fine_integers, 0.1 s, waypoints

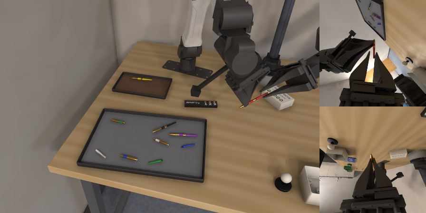R 333 -34 922, -25 53 -81, -80 -59 -14, 5. L 292 11 943, 72 -61 -33, 24 67 -70, 16. Camera 958 11 1398, -69 -33 -64, -43 90 0
33338,-3373,92200,-24067,11444,6745,550,29238,1141,94297,-1440,20458,-10140,1552

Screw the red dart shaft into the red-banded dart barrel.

33332,-3356,92191,-24038,11483,6661,120,29238,1032,94337,-6376,20921,-11785,1550
